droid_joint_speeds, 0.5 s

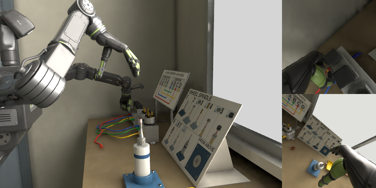R joints 99 56 -50 112 -99 111 -131, 431 -263 368, 0 0 -100, 100 0 0, 96, tips 15 -12 123, 21 106 124, 4 106 125, -13 107 122, -28 104 102. L joints 99 48 -120 59 -94 76 -80, 567 476 52, -2 -26 -97, -4 -96 26, 12, tips 17 -28 106, 17 -66 108, 6 -44 72, -10 -42 63, -22 -40 57. Torso joints 417. Base. Camera 352 -1050 418, 19 97 -15, 98 -20 -3

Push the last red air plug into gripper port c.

[0.00, 0.00, 0.00, -0.01, 0.00, 0.00, 0.00, 0.00, 0.000, 0.000, 0.000, 0.000, 0.000, 0.000, 0.000, 0.000, 0.000, 0.000, 0.000, 0.000, 0.000, 0.000, 0.000, 0.28, 0.39, -0.03, 1.09, -0.36, -0.01, 0.28, 0.87, 0.002, 0.000, 0.000, 0.000, 0.000, 0.000, 0.000, 0.001, 0.003, 0.000, 0.002, 0.002, 0.000, 0.000, 0.002, 0.000, 0.000, 0.000, 0.000]
